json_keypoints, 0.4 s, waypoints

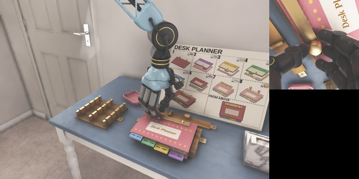R 771 -237 82, 0 0 -100, -94 34 0, 21, tips 0 -21 175, 30 14 177, 0 24 179, -30 14 176. Base. Camera 293 -522 450, 68 57 -46, 63 -77 -2
{"arm": {"points": [770.6, -237.8, 201.7, 790.6, -244.4, 81.7, 751.6, -230.4, 81.6], "thumb": [0.0, -20.6, 175.4], "index": [30.3, 14.0, 176.7], "middle": [0.0, 24.1, 179.0], "ring": [-30.3, 14.0, 176.3]}, "base": [0.0, 0.0, 0.000]}

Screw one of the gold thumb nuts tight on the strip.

{"arm": {"points": [770.2, -235.9, 200.0, 794.4, -232.7, 80.1, 746.3, -238.0, 80.0], "thumb": [0.0, -26.8, 175.6], "index": [30.3, 19.9, 176.7], "middle": [0.0, 28.7, 178.9], "ring": [-30.3, 19.6, 176.3]}, "base": [-0.2, 0.0, 0.000]}
